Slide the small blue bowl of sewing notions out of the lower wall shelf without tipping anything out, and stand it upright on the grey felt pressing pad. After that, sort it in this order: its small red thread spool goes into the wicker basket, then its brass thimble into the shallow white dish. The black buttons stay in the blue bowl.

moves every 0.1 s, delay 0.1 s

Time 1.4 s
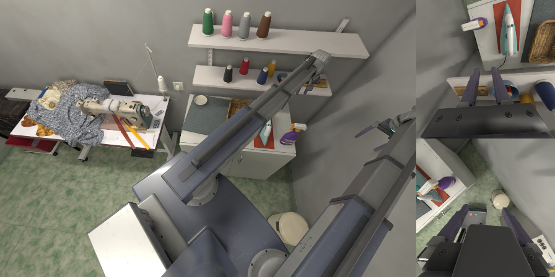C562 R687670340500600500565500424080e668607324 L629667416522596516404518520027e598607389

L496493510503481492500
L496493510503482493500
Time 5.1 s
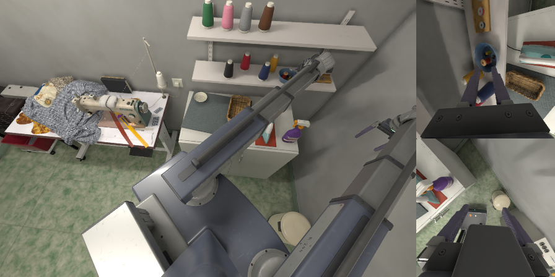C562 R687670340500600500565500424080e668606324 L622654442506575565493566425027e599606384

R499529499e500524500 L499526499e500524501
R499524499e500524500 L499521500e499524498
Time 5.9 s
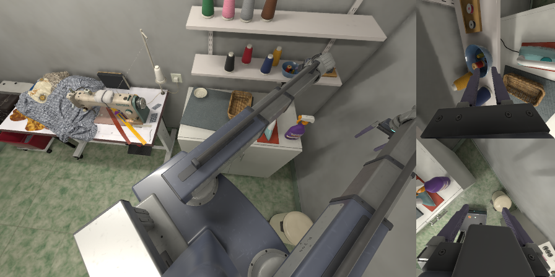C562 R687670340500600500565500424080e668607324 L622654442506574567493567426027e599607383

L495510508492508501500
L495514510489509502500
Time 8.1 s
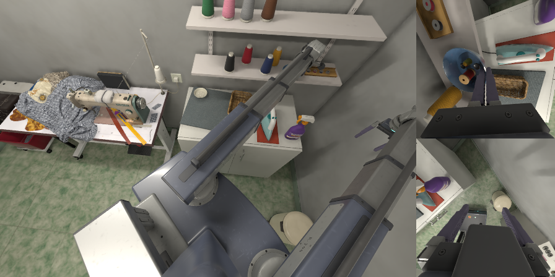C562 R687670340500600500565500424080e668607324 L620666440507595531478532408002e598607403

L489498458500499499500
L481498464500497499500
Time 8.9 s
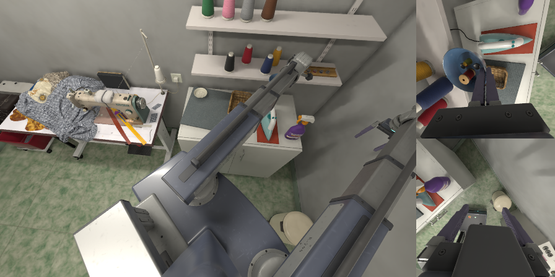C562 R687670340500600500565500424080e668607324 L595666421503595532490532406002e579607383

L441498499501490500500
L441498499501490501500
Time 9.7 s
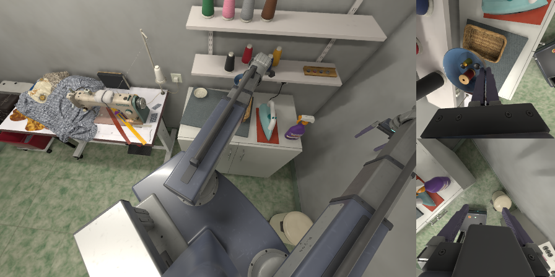C562 R687670340500600500565500424080e668607324 L552666420495595532515532407002e542607378

L443498498500490501500
L444498498501490500500
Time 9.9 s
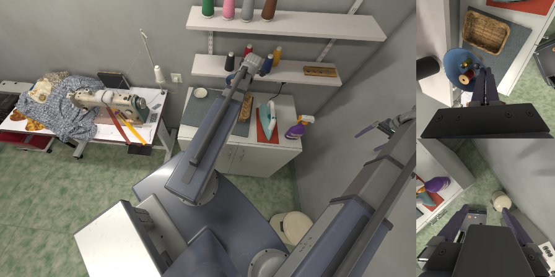C562 R687670340500600500565500424080e668607324 L538666420492595531522532408002e534607378

L446498499501491500500
L452498499500492500500
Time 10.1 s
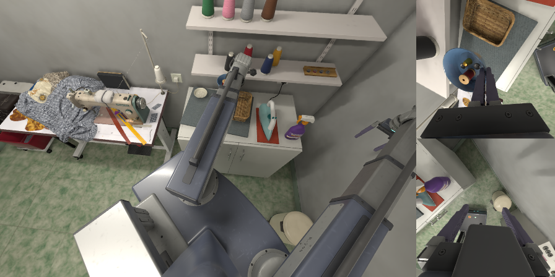C562 R687670340500600500565500424080e668607324 L526666420491595531528533410002e526607377

L460498499500493501500
L472498499500495501500
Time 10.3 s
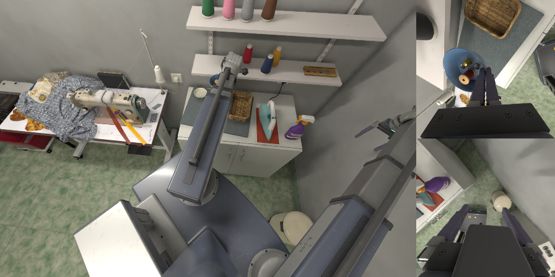C562 R687670340500600500565500424080e668607324 L517666420489595530533532411002e519607377

L482498499
L492498499500499500500
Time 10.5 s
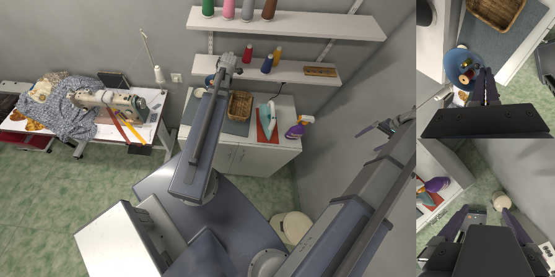C562 R687670340500600500565500424080e668607324 L512666420488595530536533412002e514607376

L497498499
hold
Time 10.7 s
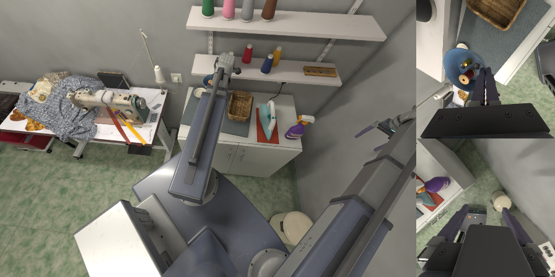C562 R687670340500600500565500424080e668607324 L511666420488595530536532413002e513607376

hold
L500499499
R500503499e500504500 L500502499e501504499
R500507499e500508500 L500507499e501508499
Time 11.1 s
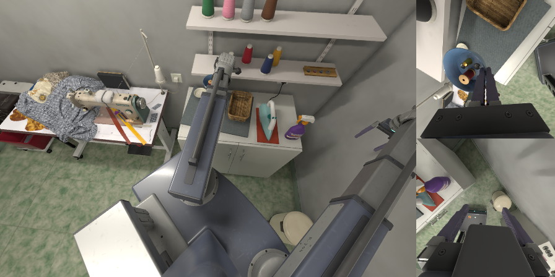C562 R687670340500600500565500424080e668607324 L511666420488595530536532413002e513607376

R500513499e500514500 L500512499e501514499
R500517499e500518500 L500516500e501518499
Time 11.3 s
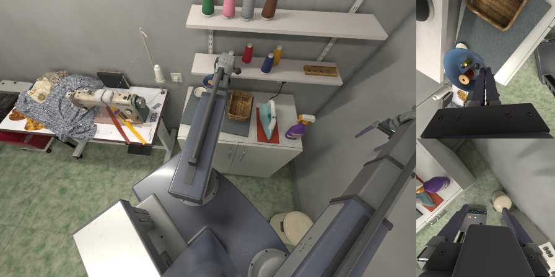C562 R687670340500600500565500424080e668606324 L511666420488595530536532413002e513606376

R500521499e500521500 L500520500e501521499
R500524500e500523500 L500524499e500523500
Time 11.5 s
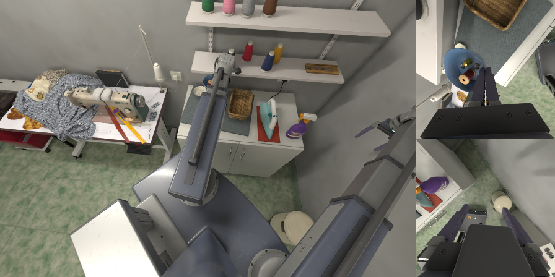C562 R687670340500600500565500424080e668606324 L511666420488595530536532413002e513606376

R500528500e500524500 L500528499e500524502
R500530500e500524500 L500529499e500524502
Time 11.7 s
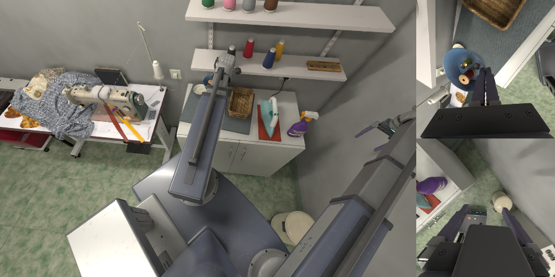C562 R687670340500600500565500424080e668606324 L511666420488595529536532412002e513606377

R500529499e500524500 L500528500e500524501
R500530499e500524500 L500528499502500501500e500524500
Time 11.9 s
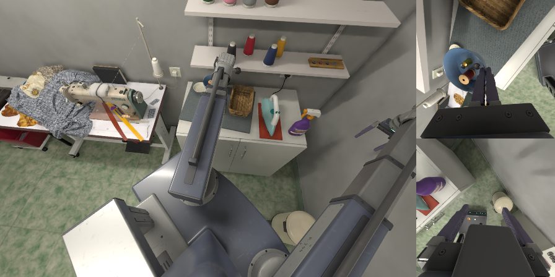C562 R687670340500600500565500424080e668606324 L511667420488595529536531412002e513606377

R500529499e500524500 L500527499e500524499
R500529499e500524500 L500527499e500524499
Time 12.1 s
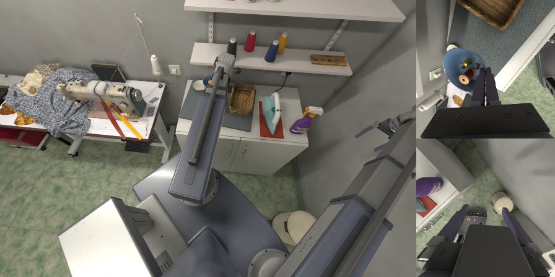C562 R687670340500600500565500424080e668607324 L511667420488595529536531412002e513607377

R500531499e500524500 L500529500e500524500
R500530499e500524500 L500529500e500524501
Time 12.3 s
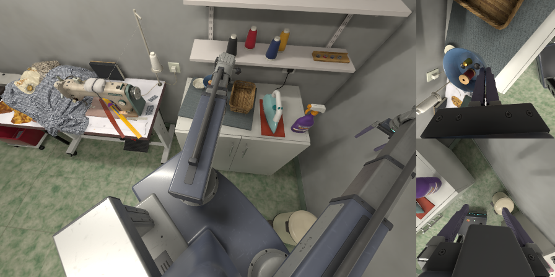C562 R687670340500600500565500424080e668606324 L511666420488595529536531412002e513606377

R500530499e500524500 L500529499e500524500
R500531500e500524500 L500529499e500524499
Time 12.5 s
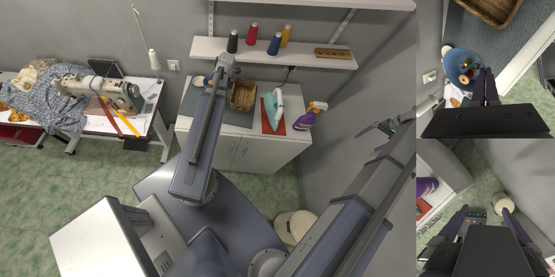C562 R687670340500600500565500424080e668606324 L511667420488595528536531412002e513606377

R500531500e500524500 L500529499e500524499
R500529500e500524500 L500527499e500524499
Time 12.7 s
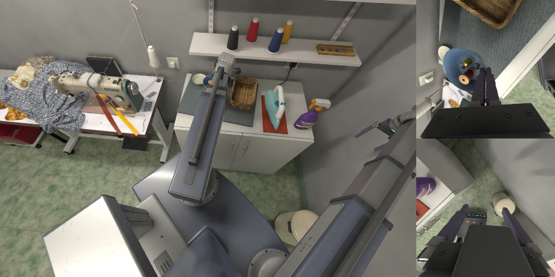C562 R687670340500600500565500424080e668606324 L511667420488595528536531412002e513606377

R499530499e499524500 L500528499e500524499
R499530499e499524500 L500528499e500524500
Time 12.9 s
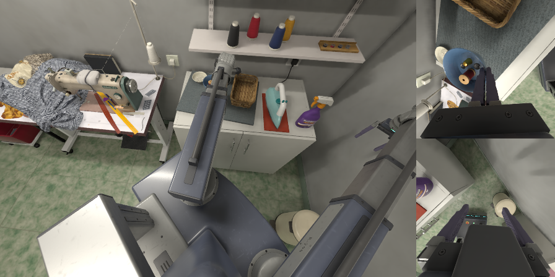C562 R687670340500600500565500424080e668606324 L511667420488595529536531412002e513606377

R500530499e500524500 L500528500e500524500
R500529500e500524500 L500527500e500524500
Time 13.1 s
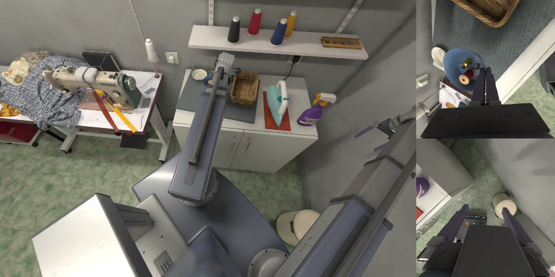C562 R687670340500600500565500424080e668606324 L511667420488595529536531412002e513606377

R500529499e500524500 L500528500e500524500
R500529499e500524500 L500528499e500524500
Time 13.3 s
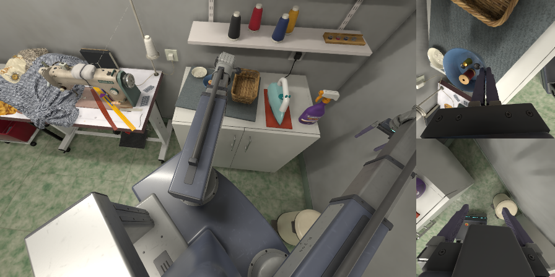C562 R687670340500600500565500424080e668606324 L511667420488595529536531412002e513606377

R500529499e500524500 L500527499e500524499
R500529500e500524500 L500527499e500524499
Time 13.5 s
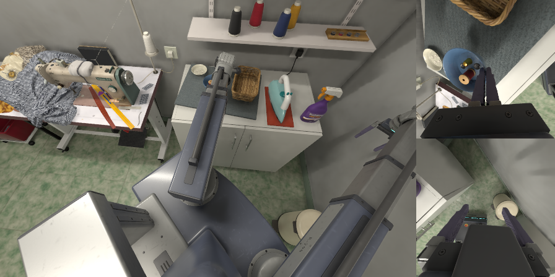C562 R687670340500600500565500424080e668606324 L511667420488595529536531412002e513606377

R500530500e500524500 L500528499e500524500
R500530500e500524500 L499528499e499524500
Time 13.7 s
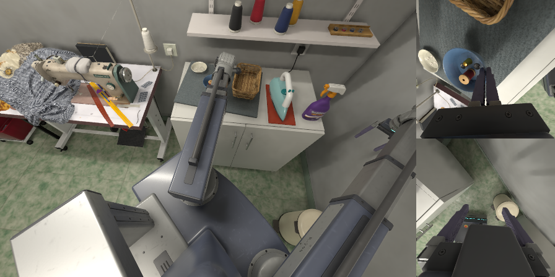C562 R687670340500600500565500424080e668606324 L511666420488595529536531412002e513606377

R500529499e500524500 L499527500e500524499
R500525499e500524500 L500524500e501524498
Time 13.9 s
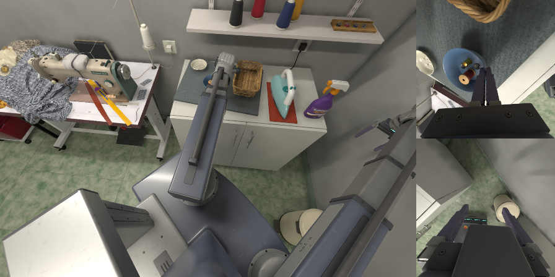C562 R687670340500600500565500424080e668606324 L511667420488595529536531412002e513606377

R500521499e500522500 L500519499e501522496
R500514499e500515500 L500512499e501515497
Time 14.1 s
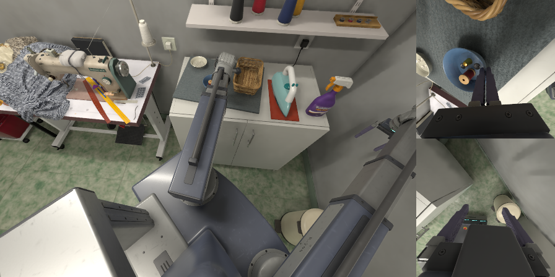C562 R687670340500600500565500424080e668606324 L511666420487595530536532412002e513606377

R500506499e500507500 L500505499e500507499
hold
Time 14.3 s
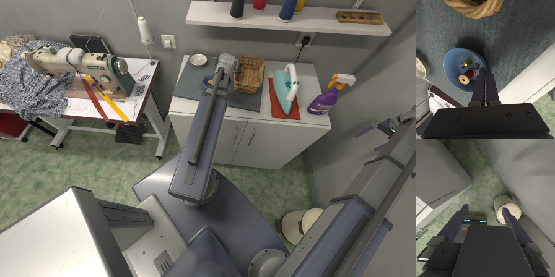C562 R687670340500600500565500424080e668607324 L511666420487594530536533413002e513607376

hold
L500499500
L500500500499500499518
